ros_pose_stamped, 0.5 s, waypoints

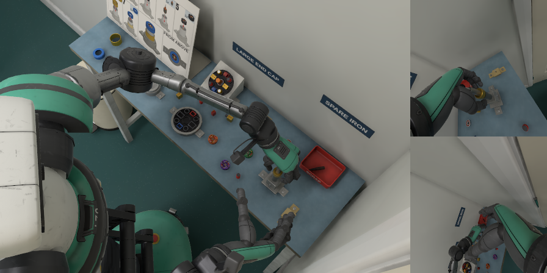R 436 -10 378, 34 92 -22, 80 -40 -44, 96, tips 15 -12 123, 21 106 124, 4 106 125, -13 107 122, -28 104 102. L 526 147 105, 0 1 -100, -75 66 1, 34, tips 16 -22 125, 24 -71 125, 7 -71 125, -10 -41 63, -22 -40 57. Base. Camera 320 -202 1166, 2 41 -91, 99 -10 -3
right_pose: {position: {x: 0.4357, y: -0.0105, z: 0.3780}, orientation: {x: -0.727, y: -0.286, z: -0.416, w: 0.466}}
right_gripper: {position: 0.0960}
right_thumb: {thumb_x: 0.0149, thumb_y: -0.0120, thumb_z: 0.1231}
right_index: {index_x: 0.0211, index_y: 0.1057, index_z: 0.1242}
right_middle: {middle_x: 0.0039, middle_y: 0.1063, middle_z: 0.1253}
right_ring: {ring_x: -0.0125, ring_y: 0.1067, ring_z: 0.1216}
right_little: {little_x: -0.0281, little_y: 0.1044, little_z: 0.1022}
left_pose: {position: {x: 0.5256, y: 0.1472, z: 0.1050}, orientation: {x: -0.412, y: 0.911, z: 0.004, w: 0.002}}
left_gripper: {position: 0.0339}
left_thumb: {thumb_x: 0.0155, thumb_y: -0.0222, thumb_z: 0.1246}
left_index: {index_x: 0.0243, index_y: -0.0708, index_z: 0.1251}
left_middle: {middle_x: 0.0066, middle_y: -0.0715, middle_z: 0.1254}
left_ring: {ring_x: -0.0103, ring_y: -0.0409, ring_z: 0.0630}
left_little: {little_x: -0.0221, little_y: -0.0399, little_z: 0.0569}
base: {forward: 0.0000, left: 0.0000, turn_left: 0.000}

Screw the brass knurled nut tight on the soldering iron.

right_pose: {position: {x: 0.4357, y: -0.0103, z: 0.3780}, orientation: {x: -0.727, y: -0.286, z: -0.416, w: 0.466}}
left_pose: {position: {x: 0.5274, y: 0.1474, z: 0.1063}, orientation: {x: -0.824, y: 0.567, z: 0.001, w: 0.003}}
left_thumb: {thumb_x: 0.0156, thumb_y: -0.0223, thumb_z: 0.1246}
left_index: {index_x: 0.0242, index_y: -0.0709, index_z: 0.1251}
left_middle: {middle_x: 0.0065, middle_y: -0.0715, middle_z: 0.1253}
left_ring: {ring_x: -0.0103, ring_y: -0.0409, ring_z: 0.0661}
left_little: {little_x: -0.0209, little_y: -0.0395, little_z: 0.0591}
base: {forward: 0.0001, left: 0.0001, turn_left: 0.000}
